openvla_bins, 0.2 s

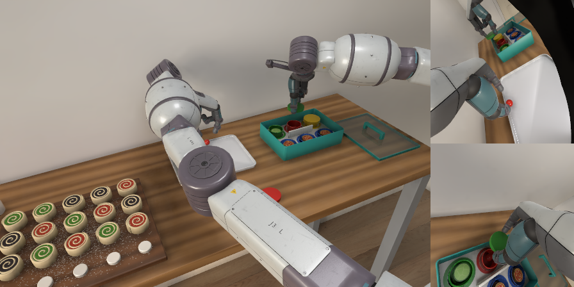R 292 -145 1155, 5 82 58, 40 -54 74, 35, tips 21 19 153, 21 96 155, 9 54 92. L -28 -44 1126, 6 81 58, -92 27 -29, 23, tips 21 -28 153, 23 -88 155, 9 -55 93. Camera 676, -5 -81 -58

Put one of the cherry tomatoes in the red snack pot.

108 138 117 128 128 128 72 128 128 128 128 128 128 128 128 128 128 129 129 129 128 129 48 128 128 128 128 128 128 128 128 128
